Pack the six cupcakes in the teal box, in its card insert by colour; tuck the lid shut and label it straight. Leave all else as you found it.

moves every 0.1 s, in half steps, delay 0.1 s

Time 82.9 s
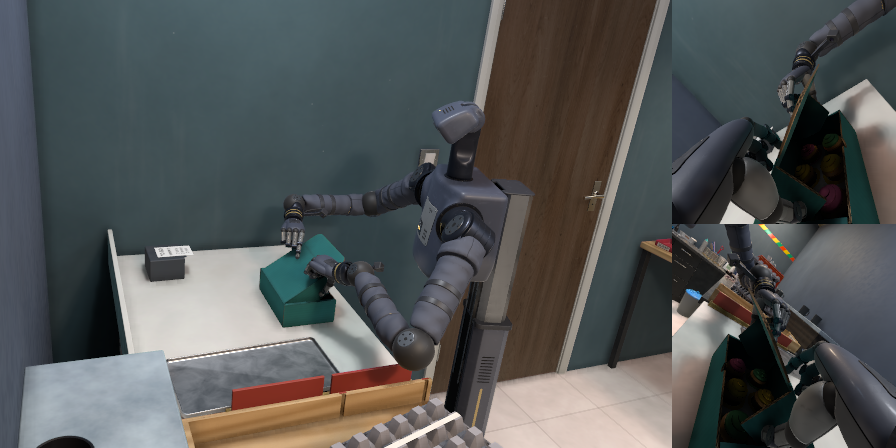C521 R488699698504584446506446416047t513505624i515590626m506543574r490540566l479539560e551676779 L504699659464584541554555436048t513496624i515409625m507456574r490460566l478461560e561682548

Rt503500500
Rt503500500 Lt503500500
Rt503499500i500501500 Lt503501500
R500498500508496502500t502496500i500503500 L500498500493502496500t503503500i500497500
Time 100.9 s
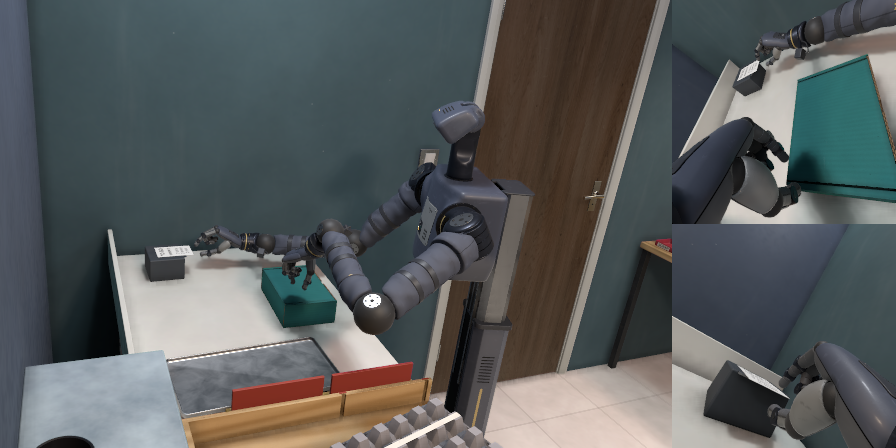C521 R407711723418550472450414494013t515527624i515566625m506544575r490540566l479539559e534696730 L492696647500600500578500437016t515475624i515431625m507457574r490460566l478461559e537666557

hold
hold
L500500498
hold
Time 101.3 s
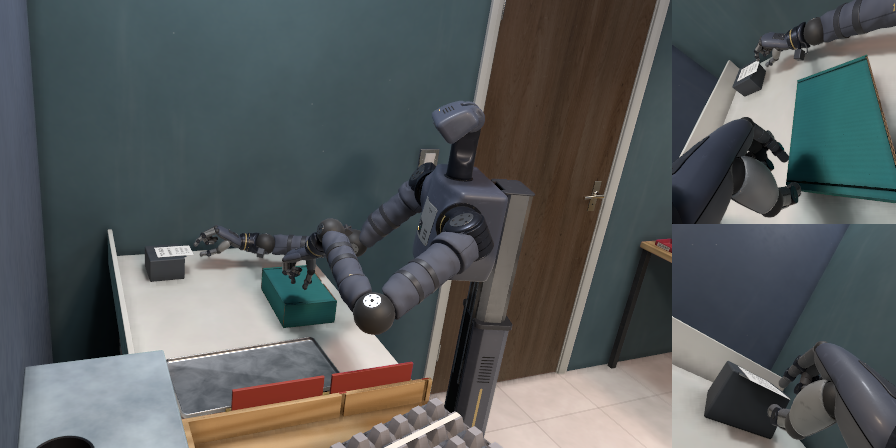C521 R406711722418550472450414494013t515527624i515566625m506544575r490540566l479539559e534696730 L492696647500600500578500437016t515475624i515431625m507457574r490460566l478461559e537666557

R491500496
R478500490
R470498486500498500500
R470498486
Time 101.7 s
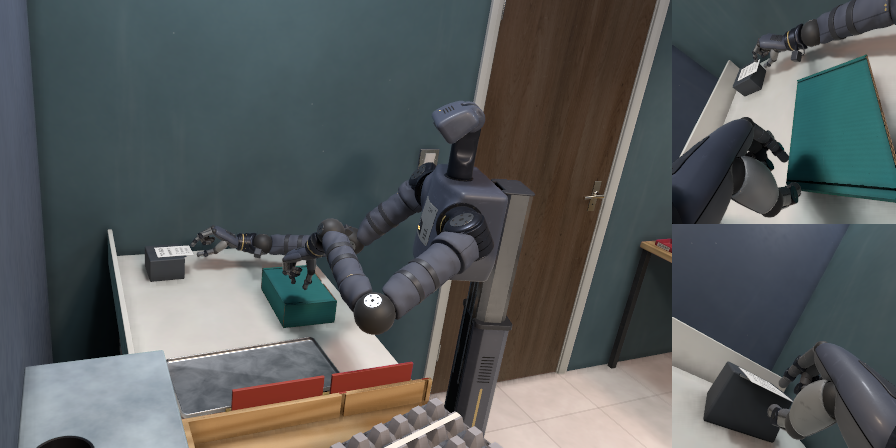C521 R403711721418549472450413493013t515527624i515566625m506544575r490540566l479539559e531694728 L492696647500600500578500437016t515475624i515431625m507457574r490460566l478461559e537666557

R472500489
R476500488
R485498492
hold
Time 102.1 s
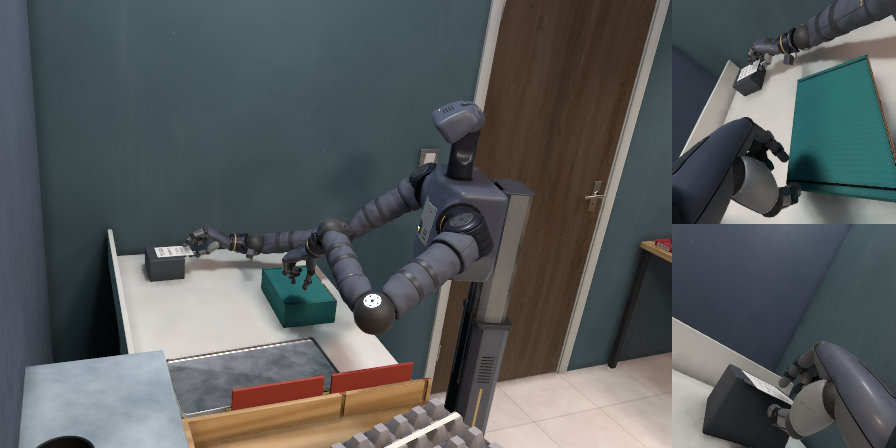C521 R398710718418549471450413493013t515527624i515566625m506544575r490540566l479539559e523685726 L492696647500600500578500437016t515475624i515431625m507457574r490460566l478461559e537666557

R500500500m500500499
hold
hold
hold
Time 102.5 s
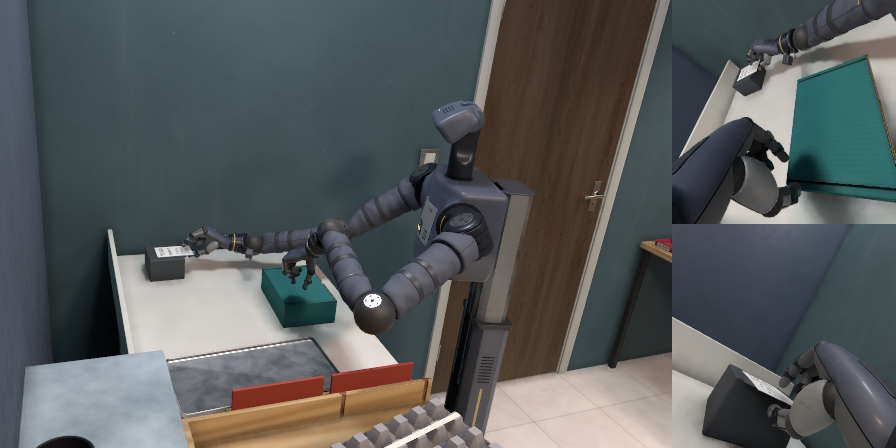C521 R397710718418549472450414493013t515527624i515566625m506544574r490540566l479539559e522684726 L492696647500600500578500437016t515475624i515431625m507457574r490460566l478461559e537666557

hold
R501500502
hold
R500500502
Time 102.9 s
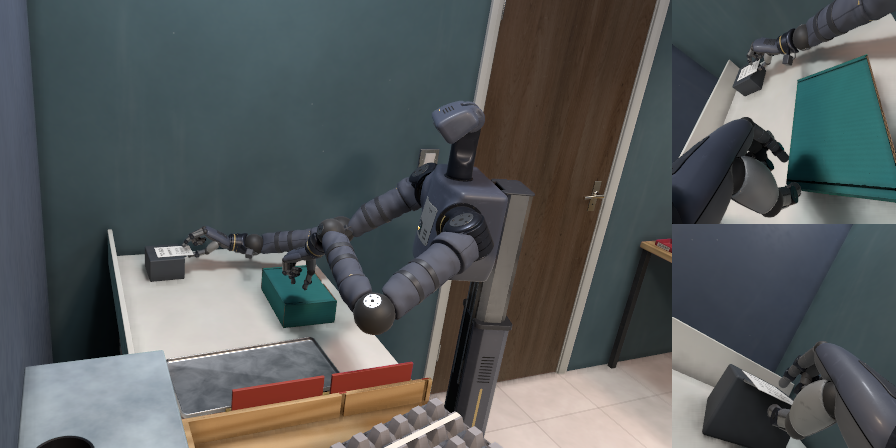C521 R398711719418550472450414493013t515527624i515566625m506544574r490540566l479539559e522684726 L492696647500600500578500437016t515475624i515431625m507457574r490460566l478461559e537666557

hold
R500500500
Rt500504500i500496500 L500500500
hold
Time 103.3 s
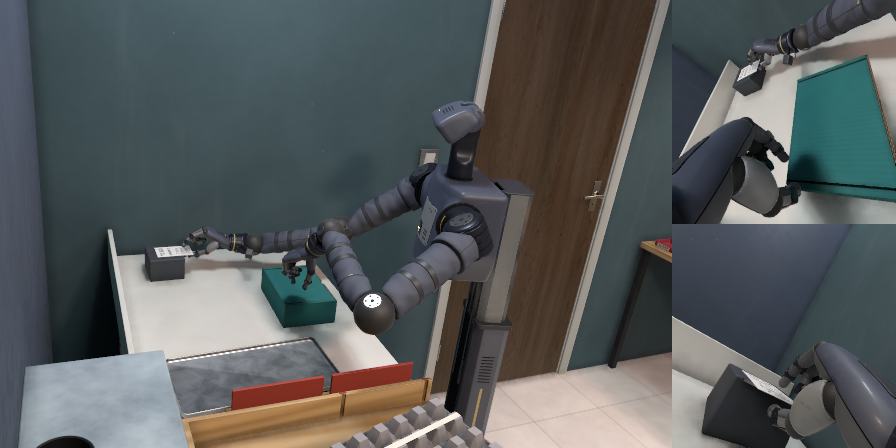C521 R397711719418550472450414493013t515527624i515566625m506544574r490540566l479539559e522684726 L492696647500600500578500437016t515475624i515431625m507457574r490460566l478461559e537666557

Ri500496500
Rt500503500i501495500
Rt500503500
Rt500503500i501495500
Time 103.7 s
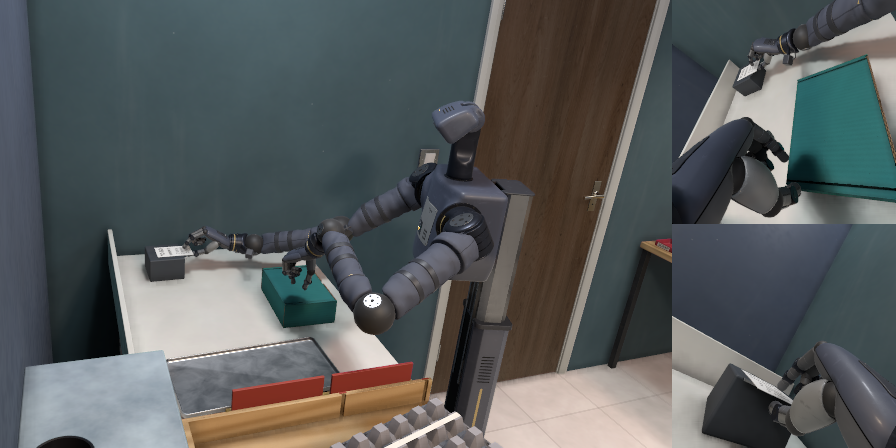C521 R397711719418550472450414493006t515531624i516561625m506544574r490540566l479539559e522684726 L492696647500600500578500437016t515475624i515431625m507457574r490460566l478461559e537666557

Rt500503500i500495500
Rt500503500
Rt499503500i500495500
Rt500503500i501495500
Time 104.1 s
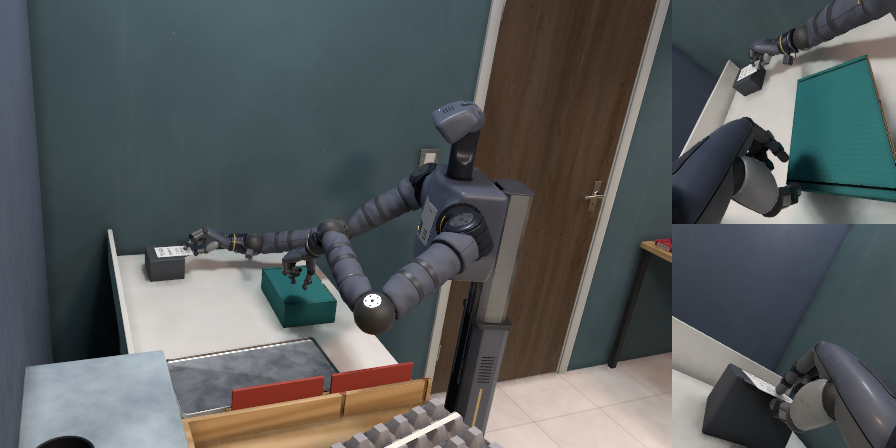C521 R398711719418550472450414493000t515535624i516555626m506544574r490540566l479539559e522684726 L492696647500600500578500437016t515475624i515431625m507457574r490460566l478461559e537666557

Rt500504500
Ri500500499
Rt500505500
Rt500505498i501492497
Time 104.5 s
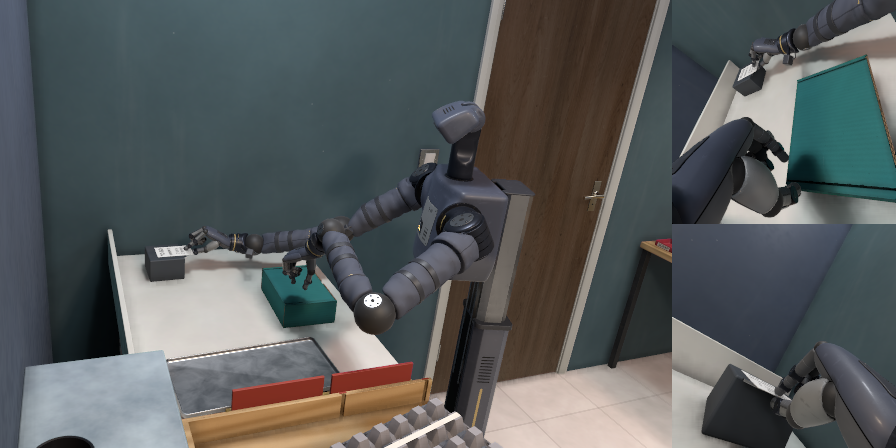C521 R398710719418549472450413493000t515537625i517553626m506544574r490540566l479539559e522684726 L492696647500600500578500437016t515475624i515431625m507457574r490460566l478461559e537666557

Rt501513495i503485494m500500497r500501498l500500498
Rt502520492i504478491r501500497l501500497
R503504503t502520492m500500497
R515500506m500500497r500500497l501501497
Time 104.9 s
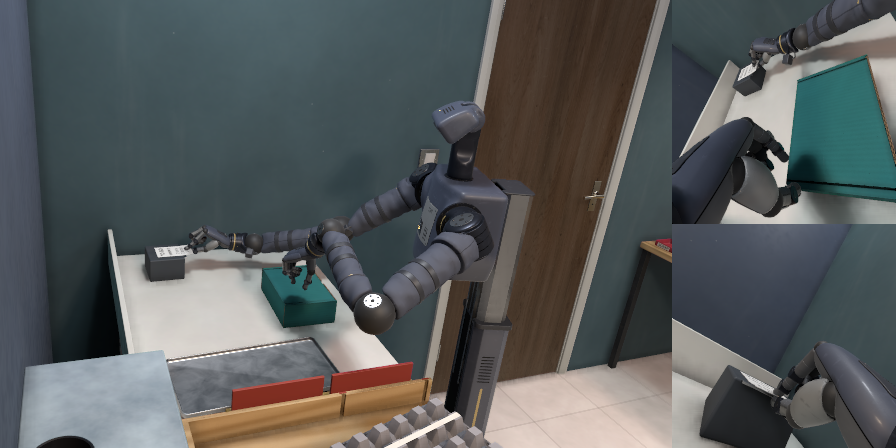C521 R397710719418549472451413493000t516539624i518550625m506544571r490540564l479539557e522684726 L492696647500600500578500437016t515475624i515431625m507457574r490460566l478461559e537666557

R528494513m500500497r500500497e546552520
R542482521m500500497r500500497l500500498e561560534
R548470521t503516494i504479491m500500497r500500497l500500498e562550541
R548462521
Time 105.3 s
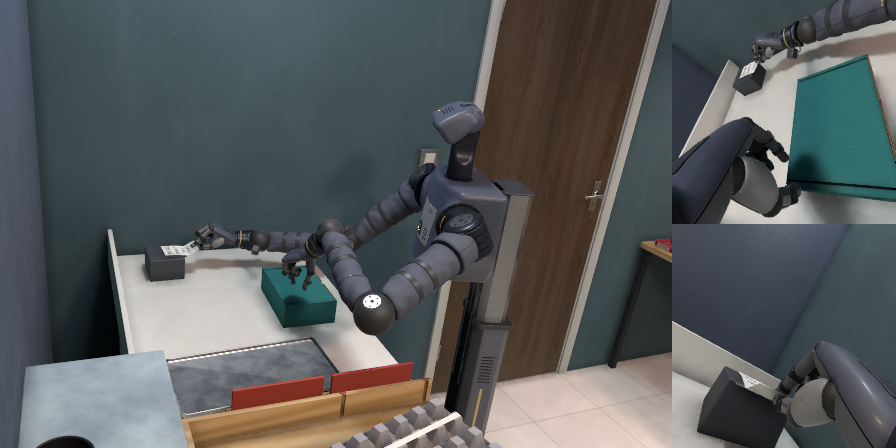C521 R404707722418550472450414493000t514542623i517551625m506544568r490540560l479540554e530692730 L492696647500600500578500437016t515475624i515431625m507457574r490460566l478461559e537666557

R543458517501494496500m500500497r500501497l500501498
R537458507504478484500
R535460499504466474500
R542460490507460465500m500501498r499501499l500501499
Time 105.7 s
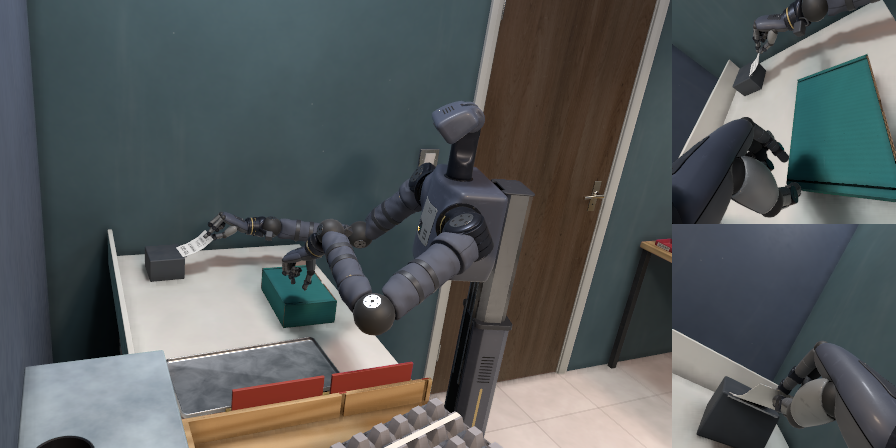C521 R413698724425556465445418486000t514541623i517550625m506544564r491541557l479541552e540695748 L492696647500600500578500437016t515475624i515431625m507457574r490460566l478461559e537666557

R552458476510458461500
R563452462513466458500
R572452454514476460500t504516493i504481491r500502499
R571460458514492469500
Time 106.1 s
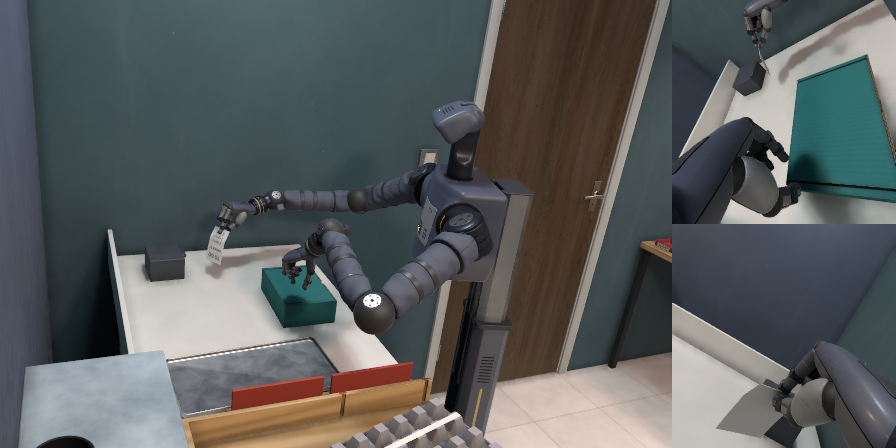C521 R426690717456577454431438463000t514540623i517550625m506545563r490542557l478542551e538672773 L492696647500600500578500437016t515475624i515431625m507457574r490460566l478461559e537666557

R566466459512504476500
R561472462510510484500
R559480461509514490500
R557484463508516494500e514492512
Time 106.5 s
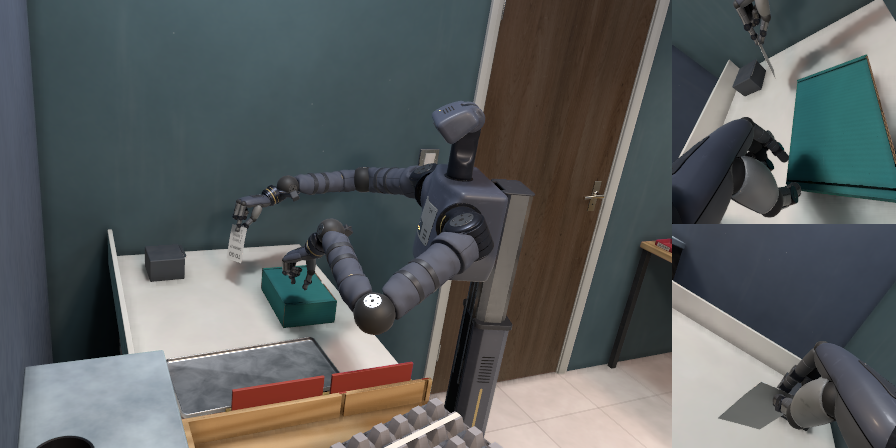C521 R440684710467586462422452459000t515541623i517550625m506545563r490543556l478542551e540655783 L492696647500600500578500437016t515475624i515431625m507457574r490460566l478461559e537666557

R559484461509520498500e511510505
R576490453507524506500e517544496
R592496447504526516500e523564491
R598502447499526529500
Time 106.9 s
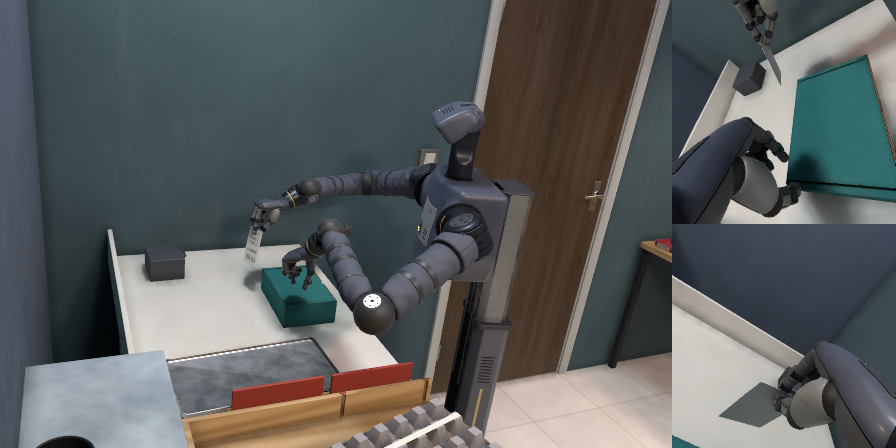C521 R457682700460588474416454470000t515541623i517550625m506545563r490543556l478542551e543658784 L492696647500600500578500437016t515475624i515431625m507457574r490460566l478461559e537666557

R598508449493522537500
R593516451488514540500
R588522454488510540500
R583526457488506540500e586602456
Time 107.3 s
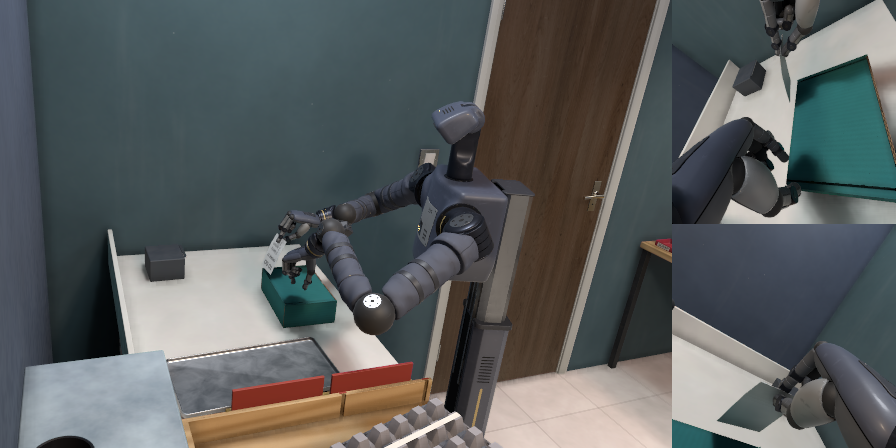C521 R477683689435572477429431486000t515541623i517550625m506545563r490543556l478542551e552676780 L492696647500600500578500437016t515475624i515431625m507457574r490460566l478461559e537666557

R581528459490506541500e599594453
R578530462490504539500e591572457
R567528465492502533500e571548466
R548522475494502523500
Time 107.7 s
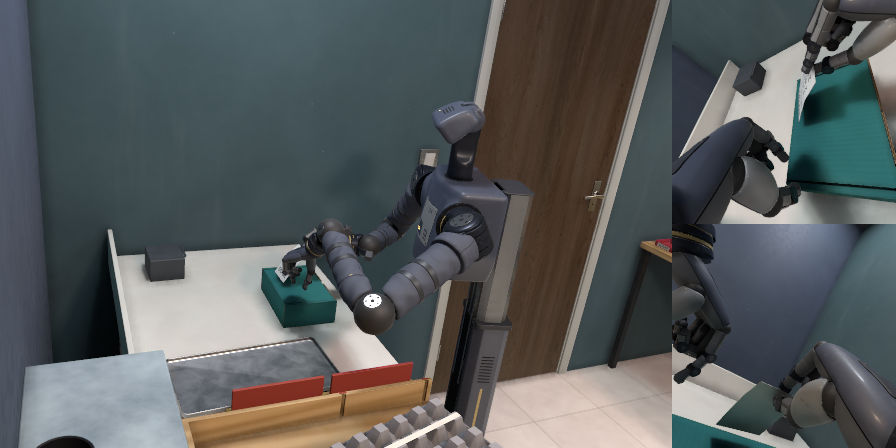C521 R493687681416548474451413495000t515541623i517550625m506545563r490543556l478542551e571695771 L492696647500600500578500437016t515475624i515431625m507457574r490460566l478461559e537666557

R524512486497500512500
hold
hold
hold
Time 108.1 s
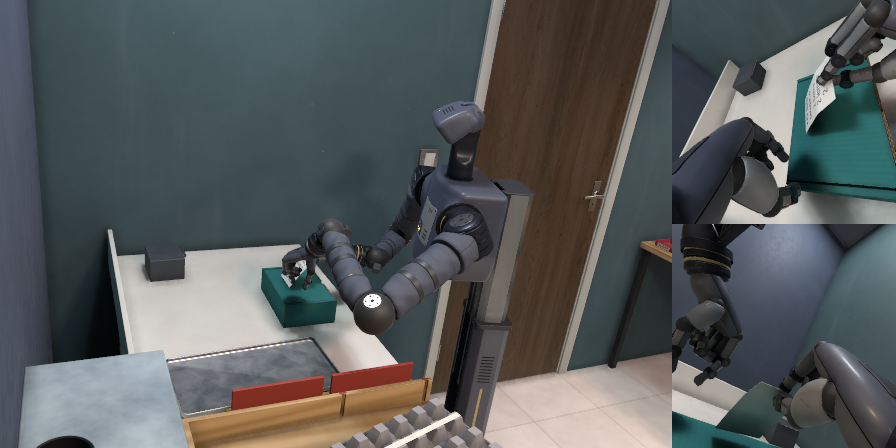C521 R498689678413541474458409497000t515541623i517550625m506545563r490543556l478542551e577699768 L492696647500600500578500437016t515475624i515431625m507457574r490460566l478461559e537666557

hold
R489508495494506499500
R481516493489512495500 L499500504
R493522496491508496500 L491502520
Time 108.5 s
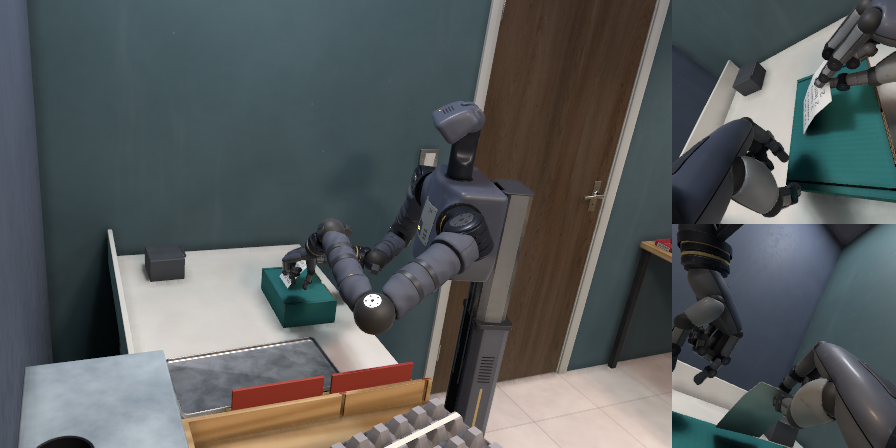C521 R496690678412541475457409501000t515541623i517550625m506545563r490543556l478542551e577700766 L492696647500600500578500437016t515475624i515431625m507457574r490460566l478461559e537666557

R508528502 L484504539
R516530508 L480506553500502500500
R520530511 L477506558500504500500
R518530509 L477506558
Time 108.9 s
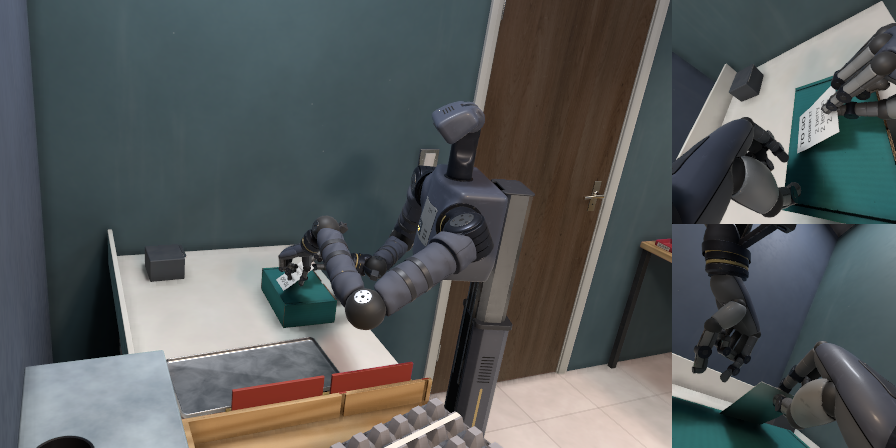C521 R498696679412541476456410505000t515541623i517550625m506545563r490543556l478542551e580702764 L488697656500600500577500437016t515475624i515431625m507457574r490460566l478461559e533667564

R514532503 L477506556500502500500
R510530501t505515494i504480491 L480512553500504502500
R508528502 L484518547500506502500
R505524503 L493528537500506500500
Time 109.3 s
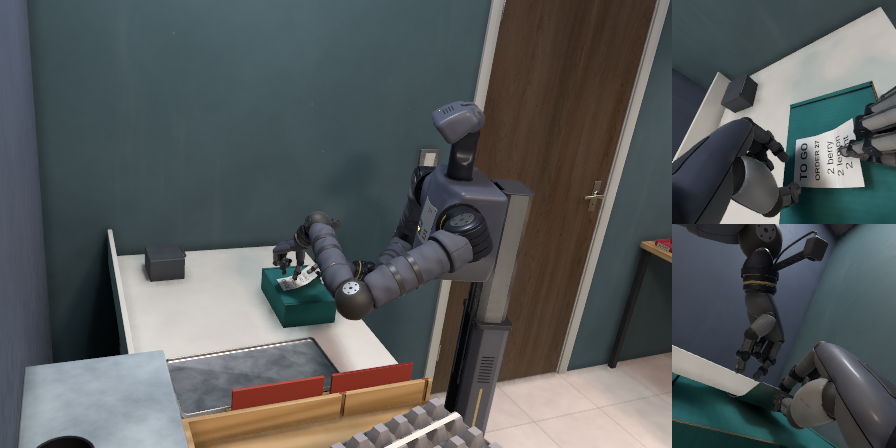C521 R501703679412542476456410505000t515541623i517550625m506545563r490543556l478542551e583701765 L484699668500600500576500434016t515475624i515431625m507457574r490460566l478461559e527669576

R504520501 L500534525500506500500
R502512500 L503534511502506500500
L501530504
L500524500
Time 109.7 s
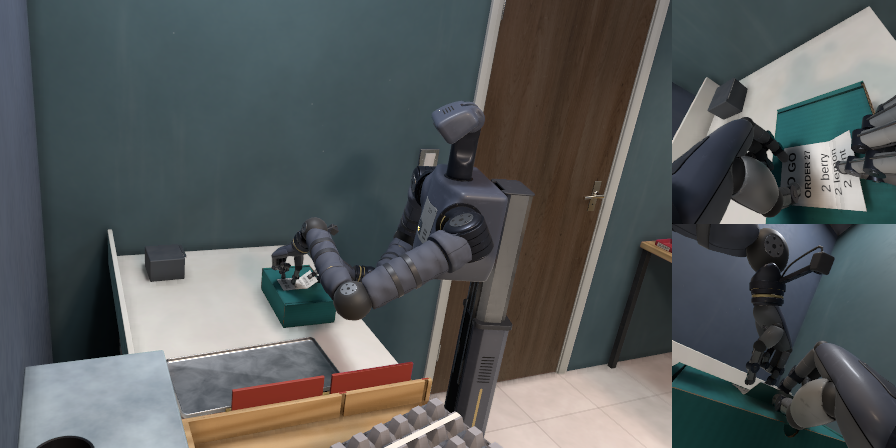C521 R501707680412541476456410505000t515541623i517550625m506545563r490543556l478542551e584701765 L483706673500600500573500431016t515475624i515431625m507457574r490460566l478461559e527672581

L502520500
hold
L502516499i499498501
Li500499500
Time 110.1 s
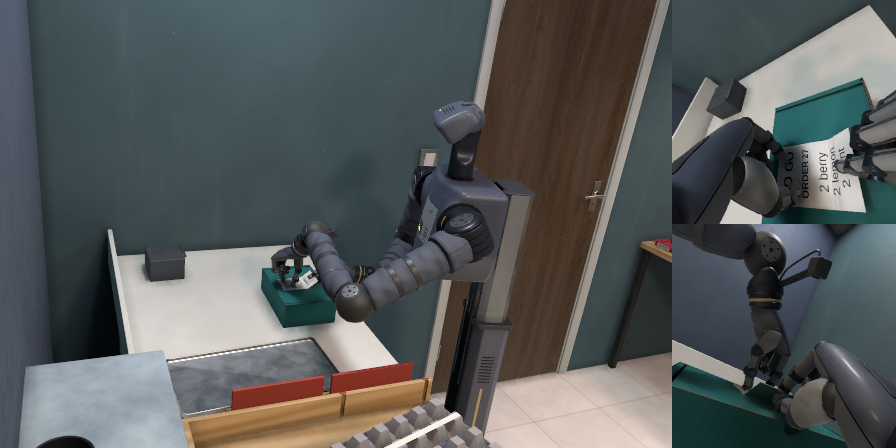C521 R501707680412541476456410504000t515541623i517550625m506545563r490543556l478542551e584701765 L483708673499600501573501431017t515476624i515432625m507457574r490460566l478461559e527673581

Lt501494499i501504499m500500499r500500499
Rt503511496i503485494 Lt501489498i501509498m500500497r500500497l501500497
R498498500t501504499i501495498 Lt502487498i502512498
R498496500t500499500i500501500 L500516500498500500500t502485497i502511497m500500497r500500497
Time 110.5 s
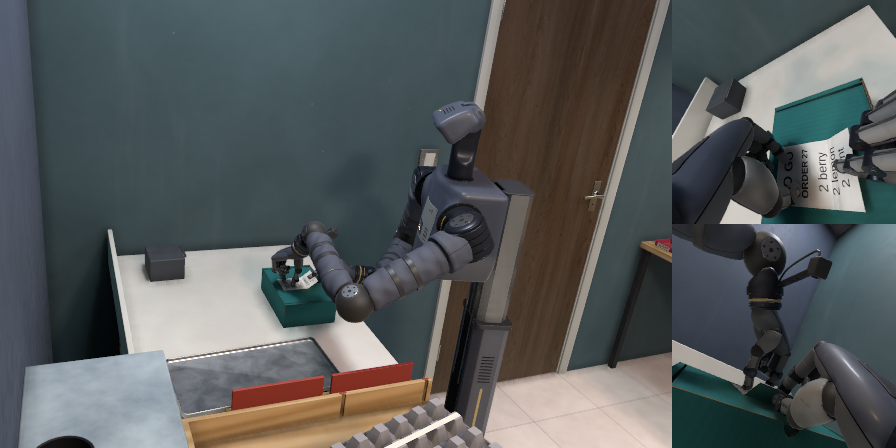C521 R501707680412541476456410505000t515540623i517550625m506545563r490543556l478542551e584701765 L483708673500600501572501431013t514475624i516436624m507457572r490460564l479461558e527673581

R496494499t501498500i500502500 Lt502489498i501504499m500500497r500500497l501500498
R496492499t501497500i500503500 Lt501504501i498488503m499500502r500500502l500500502
R496492499t501496500i499504501 Lm500500502r500500502l500500502
R496492499t502492500i499511500m500499505r500498503l501498502 Lt501507502m500500502
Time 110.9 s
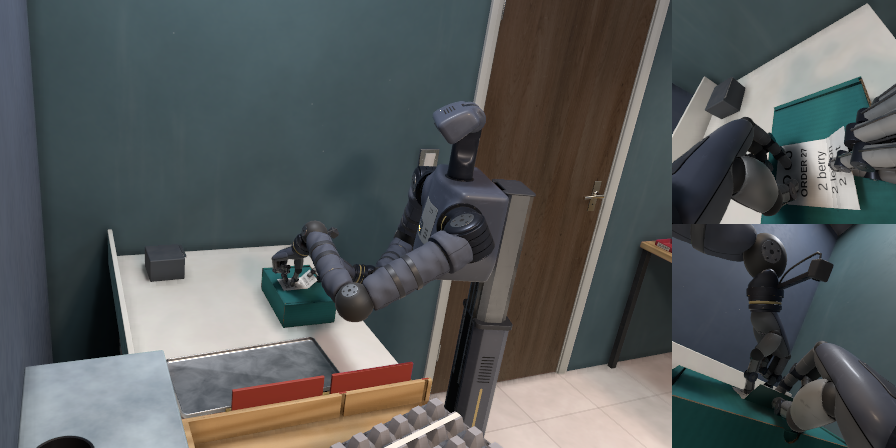C521 R501705680412541476456410505000t513536624i517552625m506545563r490543556l478542551e583701765 L483708673500600500572500431008t514472623i516440624m506457571r490460563l479461557e527673581

R498496500t502491500i499509500m500499504l500499503 Lt501506502i498491502m500500502r500500502l500500502
Rt502491501m500499508r500498507l500498506 Lt501506502i498490502
R498500500t503493501r500500504 L498500500500500500500t502507501i499491501
Rt504495501m500501504r500500503l500500503 L498502500i499492501m500500501
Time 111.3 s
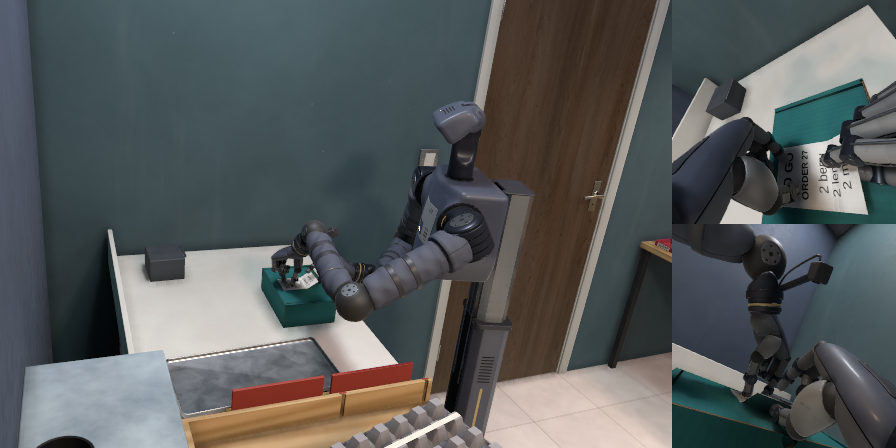C521 R501704680412541476456410505010t513527624i516562625m506543569r490541561l478540556e583701765 L483707673500600500572500431014t514474625i515433625m506457574r490460566l479461559e527673581

Rm500500502r500500502l501500502 Lt501503500
Rm500500502r500500502 Lt499498500i500502500
Rt502499501m500500502r500500502 Lt499496500
Rt502500501r500500502l500500501 Lt499497499i500503499
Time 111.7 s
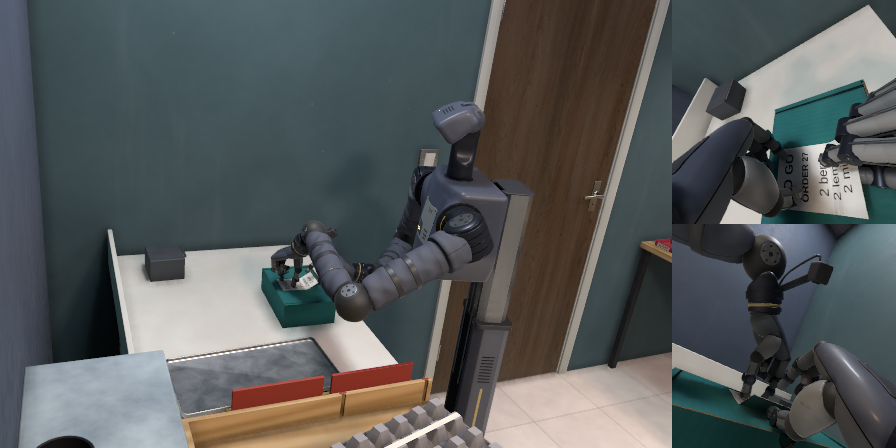C521 R500704680412541476456410505013t516524624i516562626m506543573r490541564l479539559e583701765 L483708673499600500572501431021t515478625i515428626m506457574r490460566l479461560e527673581

R502502500t501501500m500500501
R506500501r500499501 Li500503499
R510498502t500501500
R514496503t499502500
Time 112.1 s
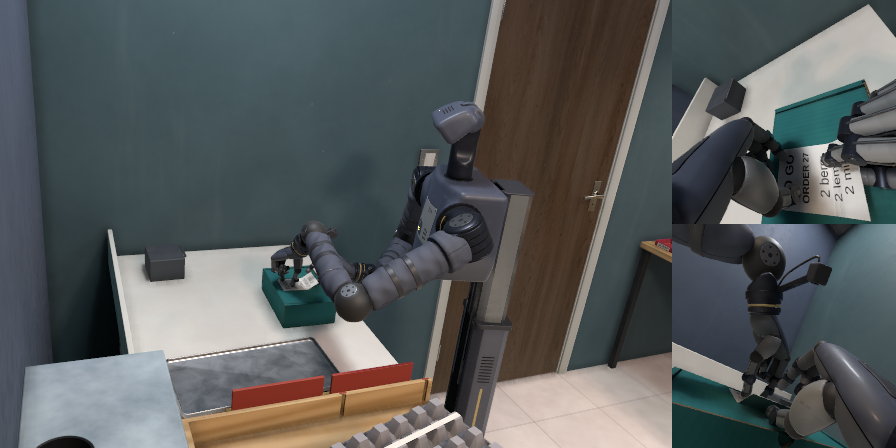C521 R501704680412542476456410505013t517525625i516562626m506543574r490540566l478539559e584701766 L483708673500600500572501431017t515476624i515431625m506457574r490460566l479461560e527673581

R513498505
R513498505t499503500
R513496505t499502499 Li500500501
R513496505t499502499
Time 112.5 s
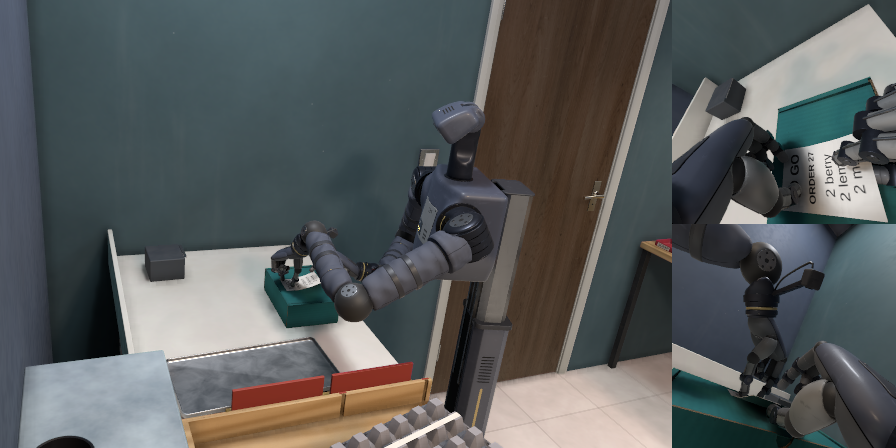C521 R504704681412542476456410505011t516527625i516562626m506543574r490540566l478539559e585700767 L483708673500600500572501431017t515476624i515431625m506457574r490460566l479461560e527673581

R515498506t499501499
R517498506t499501500 Li500499500
R513498505
Li500499500
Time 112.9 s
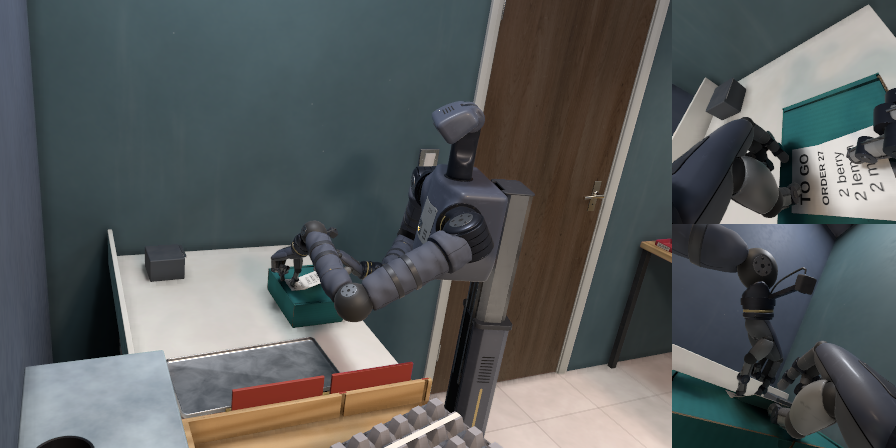C521 R507703682412542476456410505010t515528624i516562626m506543574r490540566l478539559e587699769 L483708673500600500572501431017t515476624i515432626m506457574r490460566l479461560e527673581

hold
Rt499500500
hold
R502500500 Li499499500
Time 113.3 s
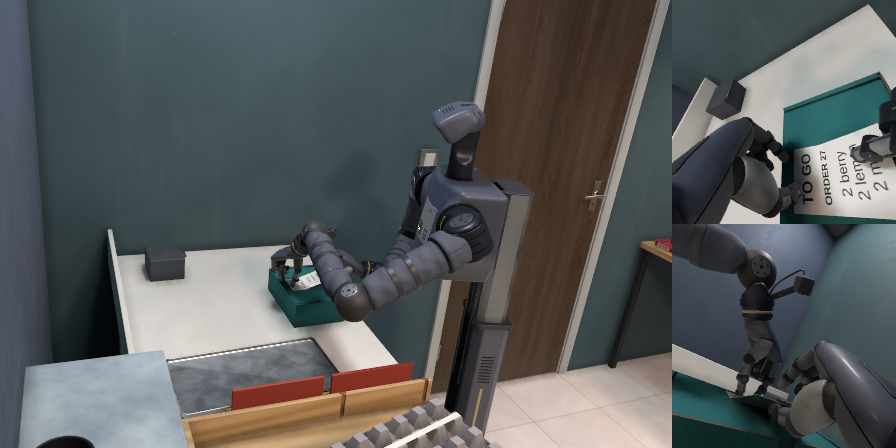C521 R507703682412542476456410505009t515528624i516562626m506543574r490540566l478539559e587699769 L483708673500600500572501431017t515476624i515431625m506457574r490460566l479461560e527673581

R504500501
R508498502
R509498504 Li500499500
R509498504t500499500
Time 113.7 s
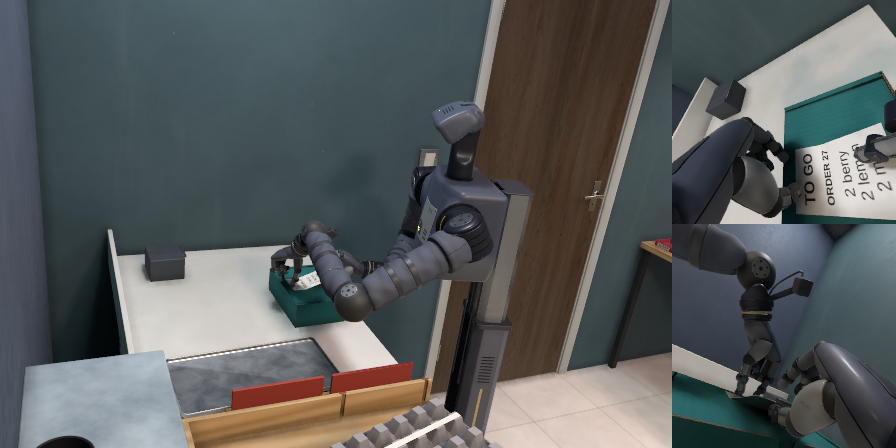C521 R508703683412541476456410505010t514528625i516562626m506543574r490540566l478539559e588699769 L483708673500600500572501431017t515476624i515431625m506457574r490460566l479461560e527673581

Li500499500
hold
Rt501500499 Lt500500501
hold
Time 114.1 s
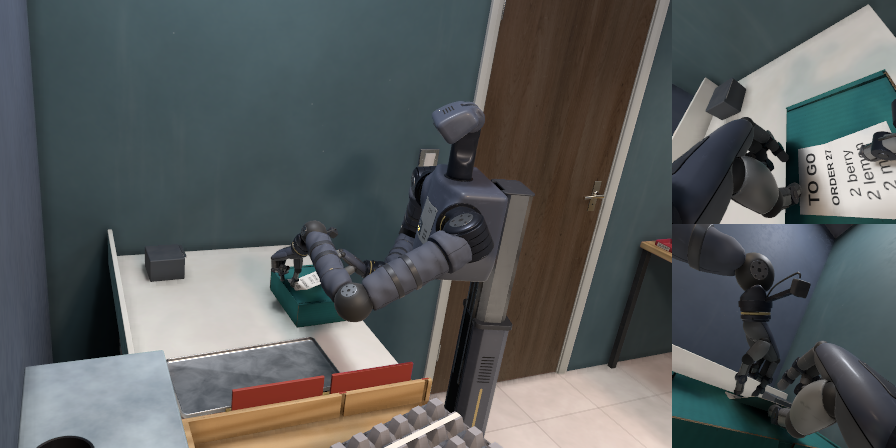C521 R509703683412541476456410505011t514527625i516562626m506543574r490540566l478539559e588698770 L483708673500600500572501431017t515476624i515431625m506457574r490460566l479461560e527673581

R502500500
R506500501t500502501
R508498502t500504501 Li500501500
R508498502
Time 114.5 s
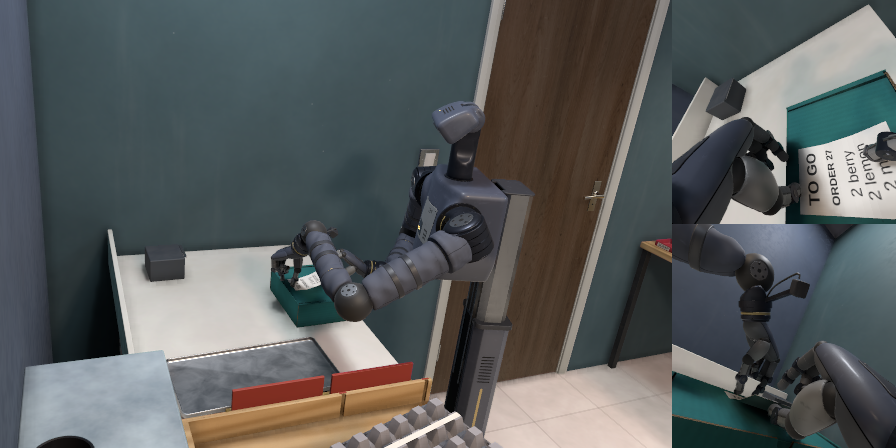C521 R510703683412542476456410505010t515528624i516562626m506543574r490540566l478539559e589698770 L483707673500600500572500431017t515476625i515430625m506457574r490460566l479461560e527673581

R506498501
hold
Lt500500499
R500500500
